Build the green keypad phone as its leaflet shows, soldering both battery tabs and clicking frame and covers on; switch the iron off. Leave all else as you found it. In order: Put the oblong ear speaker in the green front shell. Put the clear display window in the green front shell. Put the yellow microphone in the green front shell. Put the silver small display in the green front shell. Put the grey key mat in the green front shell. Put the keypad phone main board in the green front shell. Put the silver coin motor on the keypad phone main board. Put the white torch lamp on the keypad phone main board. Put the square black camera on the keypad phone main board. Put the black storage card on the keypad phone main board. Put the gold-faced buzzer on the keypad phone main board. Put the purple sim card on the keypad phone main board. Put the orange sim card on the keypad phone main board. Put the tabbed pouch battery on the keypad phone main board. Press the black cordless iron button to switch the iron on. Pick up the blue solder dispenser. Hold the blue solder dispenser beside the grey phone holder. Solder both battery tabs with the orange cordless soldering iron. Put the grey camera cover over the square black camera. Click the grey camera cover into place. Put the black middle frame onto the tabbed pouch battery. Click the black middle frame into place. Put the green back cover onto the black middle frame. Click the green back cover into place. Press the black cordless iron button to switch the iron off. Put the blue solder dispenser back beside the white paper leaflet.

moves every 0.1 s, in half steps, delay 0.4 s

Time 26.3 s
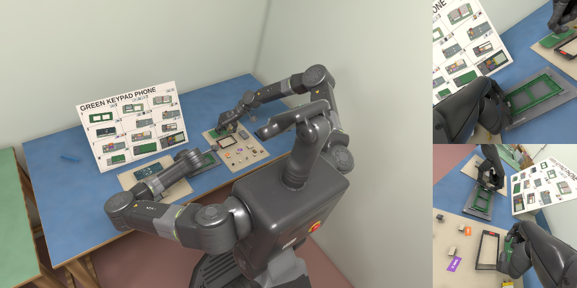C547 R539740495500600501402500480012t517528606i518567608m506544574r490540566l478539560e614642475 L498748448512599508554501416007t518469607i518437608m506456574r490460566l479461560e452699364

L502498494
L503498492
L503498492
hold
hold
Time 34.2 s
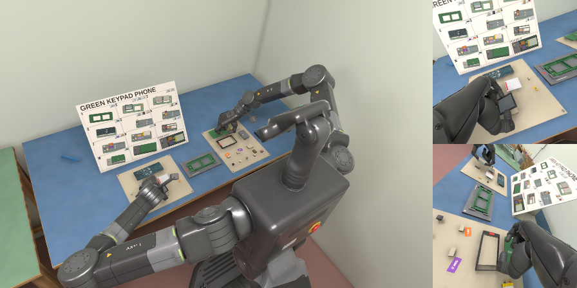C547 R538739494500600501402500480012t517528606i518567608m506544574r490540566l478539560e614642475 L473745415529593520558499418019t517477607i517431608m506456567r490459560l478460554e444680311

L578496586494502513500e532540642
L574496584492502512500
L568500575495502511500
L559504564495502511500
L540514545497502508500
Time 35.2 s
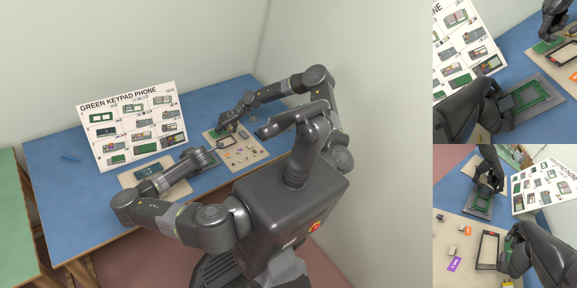C547 R539740495500600501402500480012t517528606i518567608m506544574r490540566l478539560e614642475 L504747451512599509555501416019t517477607i517431608m506456567r490459560l478460554e455701369

hold
hold
L499498497
L498498496
hold
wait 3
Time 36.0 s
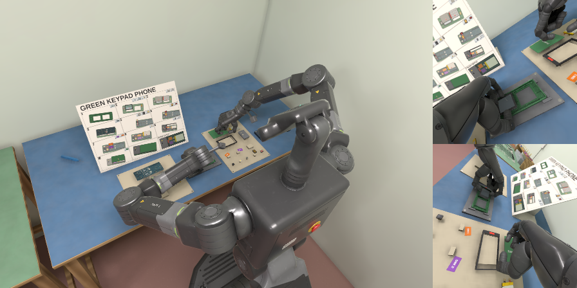C547 R539740495500600501402500480012t517528606i518567608m506544574r490540566l478539560e614642475 L505748452512599508555500416019t517477607i517431608m506456567r490459560l478460554e456702371

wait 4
L501502498
L501504498500498500500
L502506497
hold
L499502497
hold
hold
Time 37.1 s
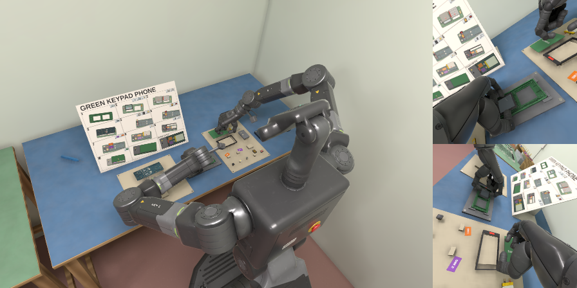C547 R539740495500600501402500480012t517528606i518567608m506544574r490540566l478539560e614642475 L505749452512599508555500417019t517477607i517431608m506456567r490459560l478460554e456703370

hold
Lt499499499i500502499
Lt499500500i500501500
L501492498t500501500i500499500
L499480497t500502500i499498500e497486505
L498472496t500501500i499497500m500500502r500500501l500500501
L491472492i500498500m500500504r500501503l500500502
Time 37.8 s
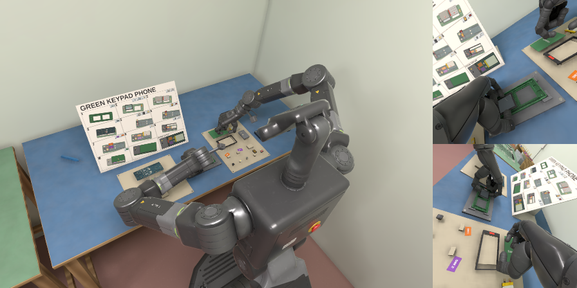C547 R539740495500600501402500480012t517528606i518567608m506544574r490540566l478539560e614642475 L505749452512599508555500417019t517477607i517430608m506456567r490459560l478460554e457703370

L491480492t500499500m500500505r500501505l500500503
Lm500500504l500500502
Lm500500503l500500502
Li500500499r500500502
hold
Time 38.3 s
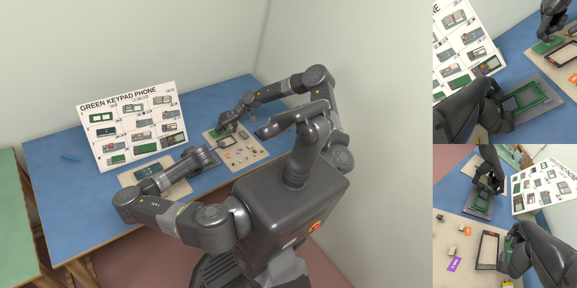C547 R539740495500600501402500480012t517528606i518567608m506544574r490540566l478539560e614642475 L504746452512599508555500417021t517479607i517428608m506456569r490459561l478460555e456701370

L499498497500502500500t500497500i500503500l501501502
L494496491499514502500t500492500i501509500
L486494484498530503500t500494500i500502500
L479494477500546504500t500498499i500502499m500500498r500499498l500500499
L474496471500558504500i500504500m500500501r500499500l500501500
L471498467500564504500t500499500m500500501e458454440
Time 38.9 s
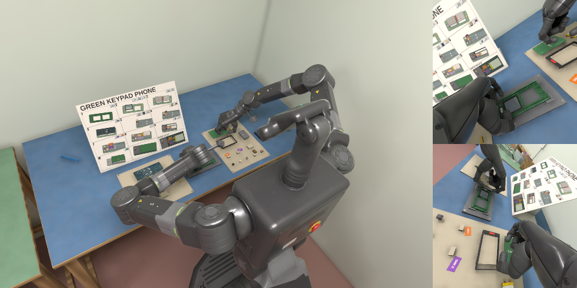C547 R539740495500600501402500480012t517528606i518567608m506544574r490540566l478539560e614642475 L503744451512599508555500417020t517478607i517428607m506456574r490460566l478460558e455700370

L471500464498566506500t500498500i500504500r500500501l500500501
L472500465500566504500t500497500i500503500
L470500466500568504500t500496500
L470498466501568506500
L470500466503568507500t501499499i501502499m500500499r500500499l500500499
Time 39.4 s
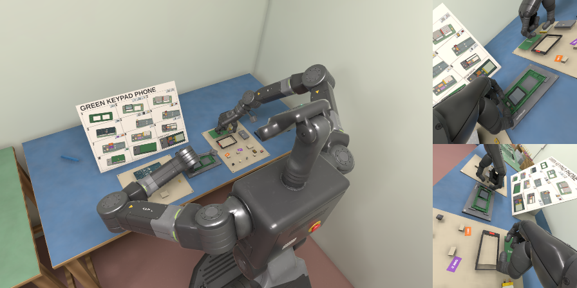C547 R538740495500600501402500480012t517528606i518567608m506544574r490540566l478539560e614642475 L498744446510599503520500402010t517472606i518436608m507457574r490459566l479461560e447693359

L472502465504566505500t501500500i500501500m499500500r500501500
L473504468504564505500i500501500
L480508473502556504500t500498499i500503499m500500498r500500498l501500498
L486510481502546504500t500499500i500499500m500500501r500499500l501500500
L495508490502528501500m500500501r500500501
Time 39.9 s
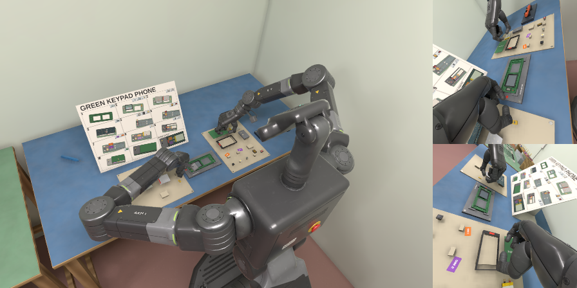C547 R538740495500600501402500480012t517528606i518567608m506544574r490540566l478539560e614642475 L491744438505600498466500406004t517467606i518439608m507457574r490459566l478461560e441683349

L499502494
Ll500500501
hold
hold
hold
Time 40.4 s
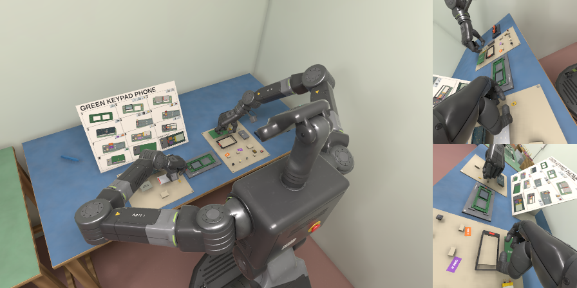C547 R538740495500600501402500480012t517528606i518567608m506544574r490540566l478539560e614642475 L486747432501600499431501428003t518467606i518440608m506457574r490460566l479461559e441682346

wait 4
L507510493
L512522489499502502500
L512528489
L506522494e502506504
L501512498e501500503
hold
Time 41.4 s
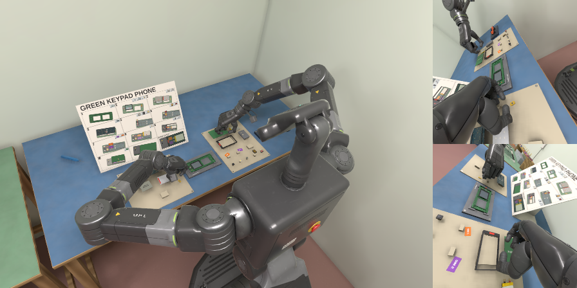C547 R538740495500600501402500480012t517528606i518567608m506544574r490540566l478539560e614642475 L487748432501600499430500428004t518467606i518439608m506457574r490460566l479461560e441682346

L501500498
hold
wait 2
Lt500498500i500503500
Lt499495500i500505500
hold
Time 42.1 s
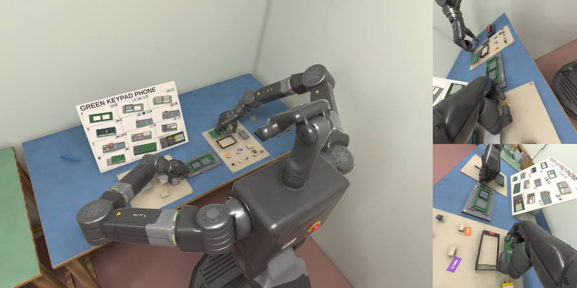C547 R538740495500600501402500480012t517528606i518567608m506544574r490540566l478539560e614642475 L488752431501600499430500429004t518467606i518439608m506457574r490460566l479461560e441683347

Li501505500
Lt500499500i500505500
Lt501502499i500501499r500500499
Lt501500498i500502498m500500497r500500497l500500498
Lt501499498
Lt500497499i500503499m500500497r500500497l501500497
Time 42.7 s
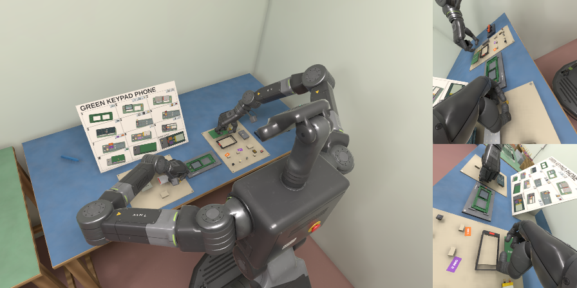C547 R538740495500600501402500480012t517528606i518567608m506544574r490540566l478539560e614642475 L488752431501600499430500429000t517463606i519443608m506457574r490460566l479461560e441683347

Lm500500497r500500497
Lm500500497r500500497l500500498
Lm500500497l500500498
Lr500499498l500499498
L501496498m500499498
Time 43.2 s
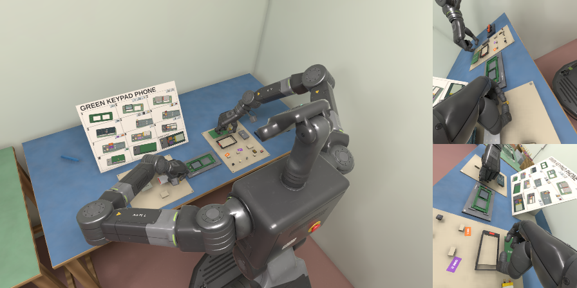C547 R538740495500600501402500480012t517528606i518567608m506544574r490540566l478539560e614642475 L488752431501600499430500429000t518464606i519445608m506457571r490460563l479461557e441683347

L501488498
L501478498i501503498r499499499l500499499
L500472500
L501472498
L503480499
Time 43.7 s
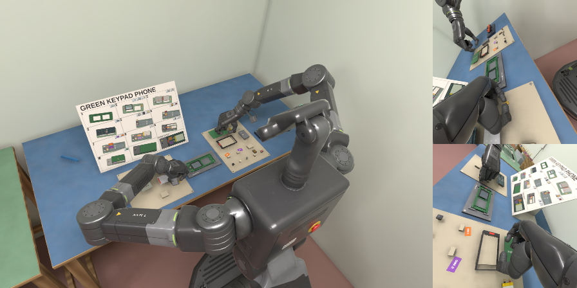C547 R538740495500600501402500480012t517528606i518567608m506544574r490540566l478539560e614642475 L488752431501600499430500429000t517464606i519445608m506456567r491460560l479460554e441683346

L503488499
hold
hold
L501498498
L508494505500502500500
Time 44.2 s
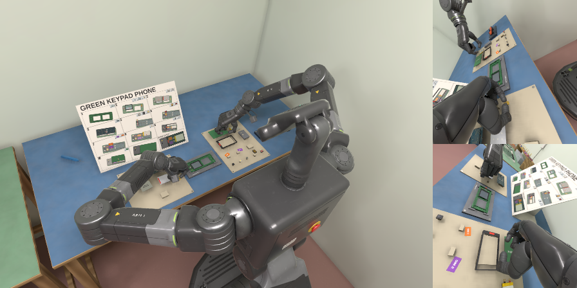C547 R538740495500600501402500480012t517528606i518567608m506544574r490540566l478539560e614642475 L488747431501600499430500429000t517464606i519445608m506456566r490459559l478459553e441681346

L523488520500504500500
L543484540500506500500
L562488559500510500500e519504581
L576494573500512500500e528508599
L582496579500514500500e537510605
L584498580500514500500e545512603
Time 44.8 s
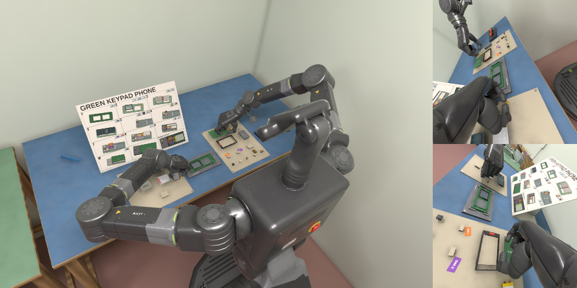C547 R538740494500600501402500480012t517528606i518567608m506544574r490540566l478539560e614642475 L490745433501600499428500430000t517464606i519445608m506456566r490459559l478459553e441681348

L583498578500514500500e554510601
L578500572500512500500e556510591
L569504563503510499500e554512578
L553512551503508499500
L534518532503506499500
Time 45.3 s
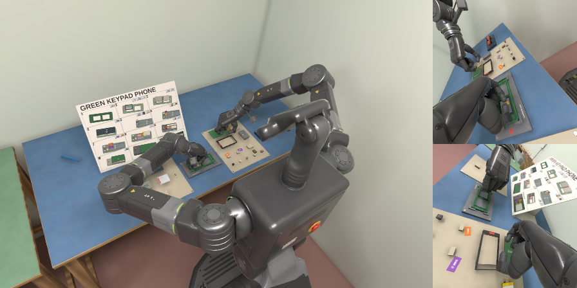C547 R538740495500600501402500480012t517528606i518567608m506544574r490540566l478539560e614642475 L508745451501600498422499438000t517464606i519445608m506456566r490459559l478459553e448683370

L518518516
L507510504
L500502500500500500500
L499498497
hold
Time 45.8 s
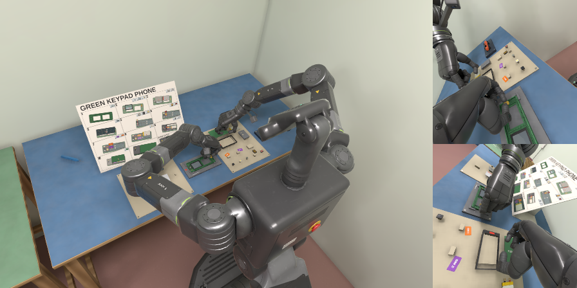C547 R539740495500600501402500480012t517528606i518567608m506544574r490540566l478539560e614642475 L522748464501600498417500444000t517464606i519445608m506456566r490459559l478459553e460686387

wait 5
L499500497
L499504497
L499506497
L499504497t501496498i500503499
hold
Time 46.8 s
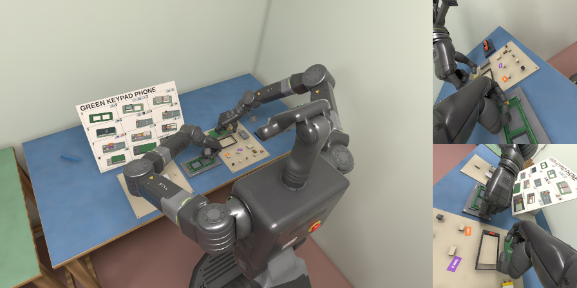C547 R539740495500600501402500480012t517528606i518567608m506544574r490540566l478539560e614642475 L522749464501600498417500444000t517464606i519445608m506456566r490459559l478459553e461687388

hold
hold
L499498497
L499500497
hold
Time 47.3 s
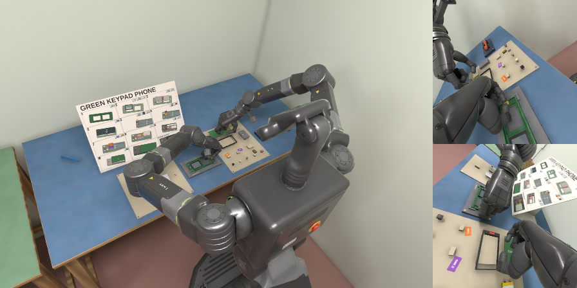C547 R539740495500600501402500480012t517528606i518567608m506544574r490540566l478539560e614642475 L522750464501600498417500444000t518464606i519445608m506456566r490459559l478459553e461688388

hold
Lt500498499i500501500
Lt500499500i500500501
Lt500501500i500499500
Lt500502500i500498500
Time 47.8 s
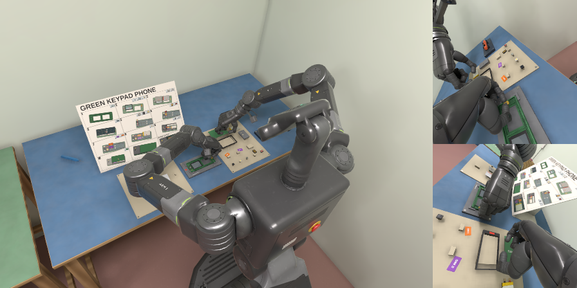C547 R539740495500600501402500480012t517528606i518567608m506544574r490540566l478539560e614642475 L522749464501600498417500444000t518464606i519445608m506456566r490459559l478459553e461688388

Lt500503500i499497500
L499500497i499496501
Lt500501500i499496501
hold
L499494497i499497501
L499482497
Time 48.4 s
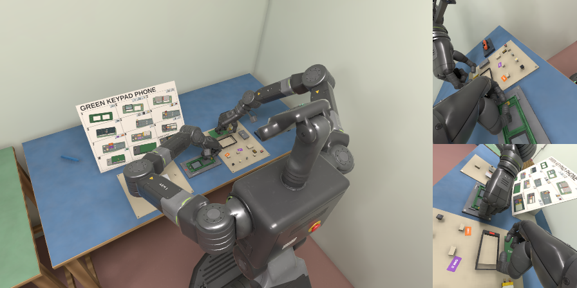C547 R539740495500600501402500480012t517528606i518567608m506544574r490540566l478539560e614642475 L522750464501600498417500444000t518465606i519445607m506456566r490459559l478459553e461688388

L499472502
L496470507i500499500m500500502r500500502l500500502
L493478507r500502503l500500503
L495488504m500500502r500502503l501502505
Lm500500502r500501503l501502503
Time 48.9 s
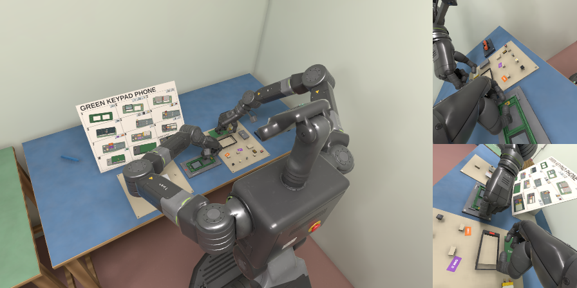C547 R539740495500600501402500480012t517528606i518567608m506544574r490540566l478539560e614642475 L522748464501600498417500444004t518467606i518440608m506456566r490459559l478459553e461688388

Lm500500502l501501503
Lm500500502r500500502
L498498496500498500500t500503500i500497500m500500502l500500501
L483496486500488500500t499508500i499492500m500500502r500499501
L462494473498476499500t499513501i498487500m500500502r500499501
L439494458498460496500m500500503r500499501e448482437
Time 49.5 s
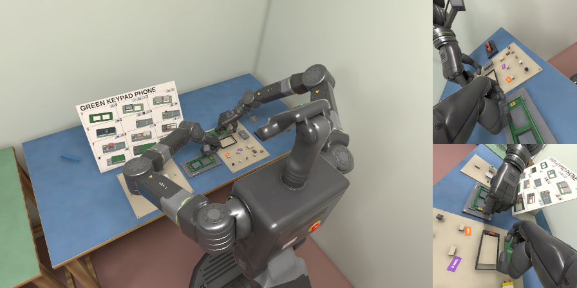C547 R539740495500600501402500480012t517528606i518567608m506544574r490540566l478539560e614642475 L521745466501600498417500444004t518467606i518439608m506456570r490461564l479461559e461686389

L422496444498448496500t499506500
L412498438498440496500
L408498436496438495500
L406500435497436493500
L406500435497436493500
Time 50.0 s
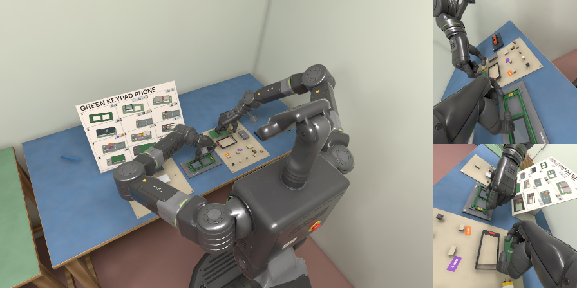C547 R539740495500600501402500480012t517528606i518567608m506544574r490540566l478539560e614642475 L513744460503600497429500430024t517480607i516426608m506456573r490460566l479461559e456684382

L406500435497436493500
L408498436497436493500e479494403
L406500435499436494500e485492405
L408500433499436494500
L408500433499436494500
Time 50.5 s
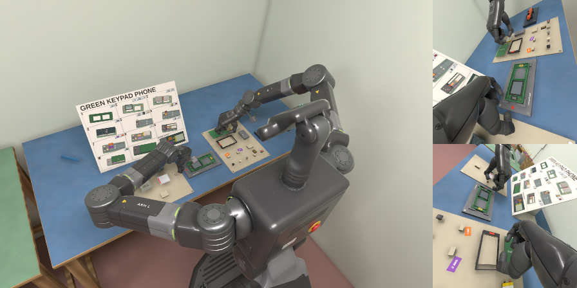C547 R538740495500600501402500480012t517528606i518567608m506544574r490540566l478539560e614642475 L491744446509600498473501404025t516481606i516425608m506456574r490460566l479461559e443681358

L410500437502438494500
L417500441500444496500
L427502448502450497500
L445508460502458497500
L464514472501468498500
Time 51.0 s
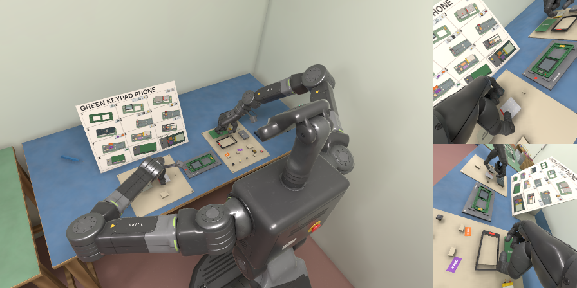C547 R538740495500600501402500480012t517528606i518567608m506544574r490540566l478539560e614642475 L469745430514599504525500403025t516481606i516425608m506456574r490460566l479461559e440680335

L481510485
L493502493500494500500
hold
hold
L503498499
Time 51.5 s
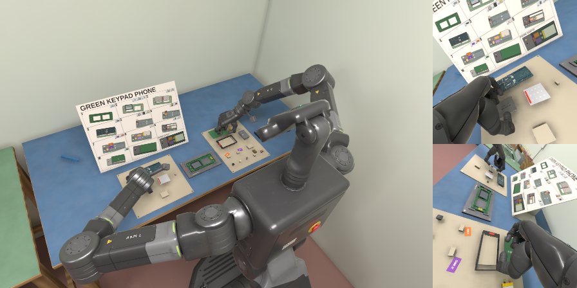C547 R538740494500600501402500480012t517528606i518567608m506544574r490540566l478539560e614642475 L454747421514598510558500418025t516481606i516425608m506456574r490460566l479461559e441679321

hold
hold
L504498500
L504498500
hold
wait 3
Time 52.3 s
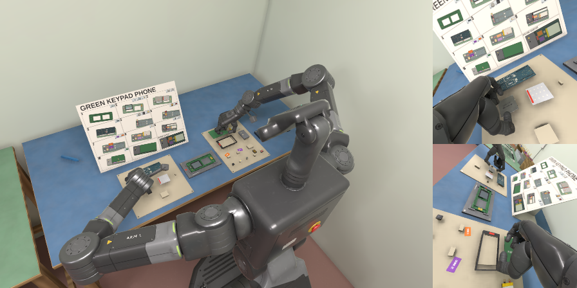C547 R538740495500600501402500480012t517528606i518567608m506544574r490540566l478539560e614642475 L454747420514598511558500419025t516481606i516425608m506456574r490460566l479461559e441680321

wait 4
L501506498
L499514497
L500516496
L501510498
L501504498
hold
hold
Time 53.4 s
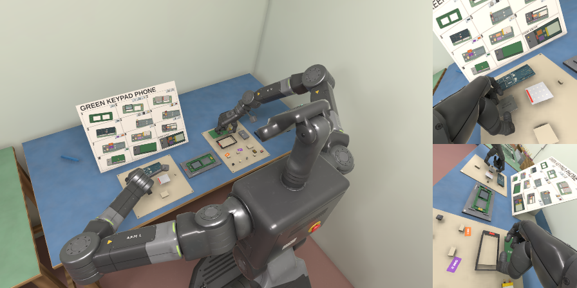C547 R538740494500600501402500480012t517528606i518567608m506544574r490540566l478539560e614642475 L454748420514598511558500419025t516481606i516425608m506456574r490460566l479461559e441680321

hold
Lt500498500i500503500
Lt501496500i501505500
Lt501496500i501505500
Li501505500
Lt500502499i500501499
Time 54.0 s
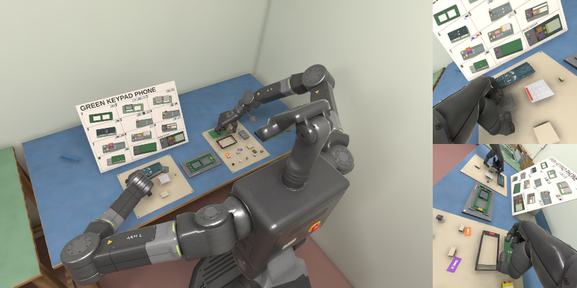C547 R538740494500600501402500480012t517528606i518567608m506544574r490540566l478539560e614642475 L453750420514598511558500419025t516481606i516425608m506456574r490460566l479461559e441681321

Lt499499499i500503498m500500498r500500498l500500498
Lm500500497r500500497l501500497
Lt500496499i500504499m500500497r500500497
Lm500500497r500500497l501499497
Li501505499m500500497r500500497
Lm500500497r500500497l500500498
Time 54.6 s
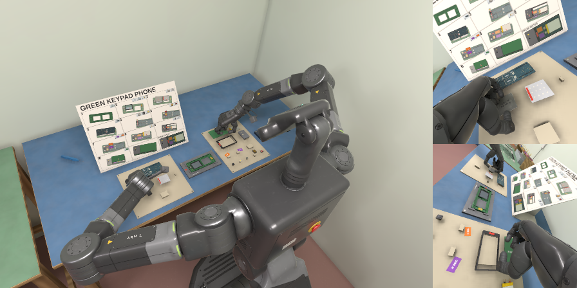C547 R538740495500600501402500480012t517528606i518567608m506544574r490540566l478539560e614642475 L453750420514598511558500419021t516479606i517431607m506456573r490460565l478461558e441681321

Lm500500497r500499497l500500498
L503492499
L503480499m500500497l500499498
L503474499
L501480498t500499499i501505498r499499499
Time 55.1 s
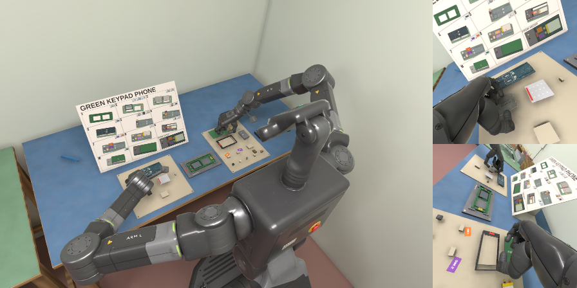C547 R538740494500600501402500480012t517528606i518567608m506544574r490540566l478539560e614642475 L453750420514598511558500419020t517478606i517430608m506456568r490460560l479460554e441681321

Li500504499m500500501r500499500l500500501
Lt499500500m500500502r500500501
Lm500500502r500500502l501500502
L505496503m500500502
L520490510500502500500e496496517
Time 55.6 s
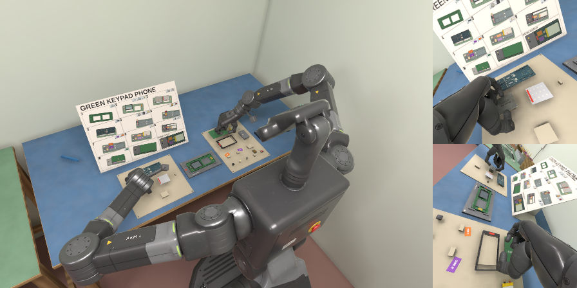C547 R538740494500600501402500480012t517528606i518567608m506544574r490540566l478539560e614642475 L454747420514598511558500419020t517478606i517430608m506456565r490458558l478459552e441680321

L540484523
L565486540499504502500
L585492553499504502500
L600496560
L601496561502504501500
